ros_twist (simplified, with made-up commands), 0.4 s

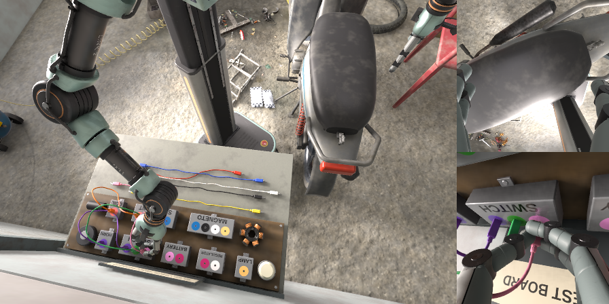R 228 -649 68, -3 -66 -75, 94 24 -25, 0, tips 0 -6 144, 12 1 144, -12 14 147. L 502 326 221, 0 0 -100, 0 -100 0, 126, tips 0 75 145, 12 -74 147, -12 -74 147. Base. Camera 501 -447 844, -32 24 -91, 76 64 -10

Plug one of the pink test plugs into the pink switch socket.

right_twist: {linear: {x: -0.004, y: -0.002, z: -0.022}, angular: {x: 0.00, y: 0.00, z: 0.00}}
right_gripper: {position: 0.000}
right_thumb: {thumb_x: 0.000, thumb_y: 0.021, thumb_z: -0.016}
right_index: {index_x: 0.000, index_y: -0.015, index_z: -0.008}
right_middle: {middle_x: 0.000, middle_y: -0.017, middle_z: -0.010}
left_twist: {linear: {x: 0.000, y: 0.001, z: 0.000}, angular: {x: 0.00, y: 0.00, z: 0.00}}
left_gripper: {position: 0.126}
left_thumb: {thumb_x: 0.000, thumb_y: 0.000, thumb_z: 0.000}
left_index: {index_x: 0.000, index_y: 0.000, index_z: 0.000}
left_middle: {middle_x: 0.000, middle_y: 0.000, middle_z: 0.000}
cmd_vel: {linear: {x: 0.000, y: 0.000}, angular: {z: 0.000}}
